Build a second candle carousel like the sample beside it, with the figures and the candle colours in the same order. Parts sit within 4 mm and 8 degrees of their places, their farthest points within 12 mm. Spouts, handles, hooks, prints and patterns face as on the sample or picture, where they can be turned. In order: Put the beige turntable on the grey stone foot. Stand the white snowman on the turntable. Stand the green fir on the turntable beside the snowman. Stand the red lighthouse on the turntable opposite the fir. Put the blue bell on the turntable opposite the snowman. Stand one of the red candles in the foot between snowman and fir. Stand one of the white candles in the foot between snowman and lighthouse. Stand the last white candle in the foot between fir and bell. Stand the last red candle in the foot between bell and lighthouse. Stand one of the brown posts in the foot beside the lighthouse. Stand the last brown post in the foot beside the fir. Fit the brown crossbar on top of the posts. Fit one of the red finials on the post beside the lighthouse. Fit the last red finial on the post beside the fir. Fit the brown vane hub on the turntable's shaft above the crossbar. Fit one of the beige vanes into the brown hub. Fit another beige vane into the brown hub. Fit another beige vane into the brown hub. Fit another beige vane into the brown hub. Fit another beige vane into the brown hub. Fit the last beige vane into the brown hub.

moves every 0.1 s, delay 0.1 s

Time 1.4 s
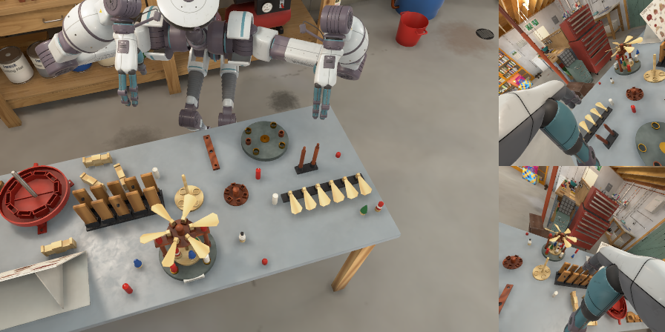C556 R409729482500600498489498401119t521486652i530630654m506630655e323745534 L557741476500600500511500599119t521514652i530370654m506370654e604775558

R500479500e502480504 L500480499e497480499
R500481500e503483502 L500480500e497482499
R500480499e502482503 L500480499e497482499
R500480499e502481503 L500480500e497481499
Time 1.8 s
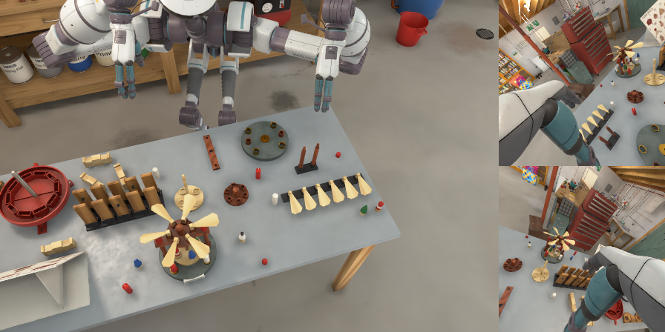C556 R409721482500600498490498401119t521486652i530630654m506630655e324737536 L557732476500600500511500599119t521514652i530370654m506370654e603767558

R500480500e502480503 L500480500e497481499
R500478500e503479503 L500477500e496479498
R500478499e503479503 L500478499e496480497
R500479499e503481502 L500480499e496481497
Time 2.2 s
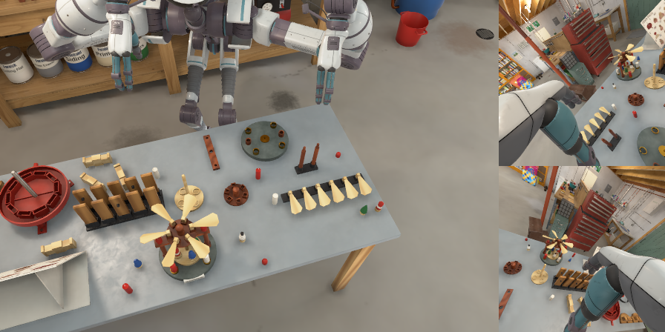C556 R409712482500600498489498401119t521486652i530630654m506630655e325728537 L557723476500600500511500599119t521514652i530370654m506370654e601759557

R500480499e503481502 L500480499e496481497
R500480499e503481502 L500480499e496482496
R499482499e502482502 L500482499e496484496
R499481499500500500500e502481502 L500481499e495483496
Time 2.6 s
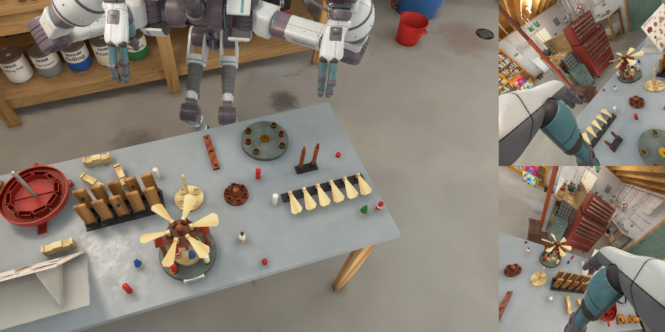C556 R409703482500600498490498401119t521486652i530630654m506630655e326721538 L557715476500600500511500599119t521514652i530370654m506370654e600752556

R499482499e501480503 L500482499501500500500e496483497
R500485499501500500500e501483502 L500485499e496486497
R500491499e501489501 L500490499e495492495
Le496499495
